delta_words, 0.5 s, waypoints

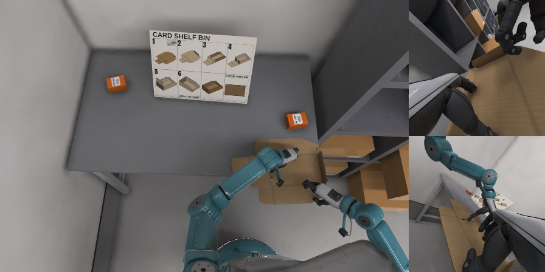R 394 1122 211, -32 92 22, -63 -38 68, 28, tips 17 17 107, 16 77 107, 6 44 75. L 317 1152 337, 4 100 -1, -84 3 -54, 96, tips 15 11 122, 21 -106 124, 4 -108 125. Base. Camera 1167, 0 93 37, 100 1 0

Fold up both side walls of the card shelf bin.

R left 21 down 53 near 15 tipnear 1 cw 15 tipleft 1 open 1t500500500i500500500m500499499 L left 1 down 8 near 1 tipnear 1 tipleft 1 close 8t500496501i500500500m501502501 B500500500
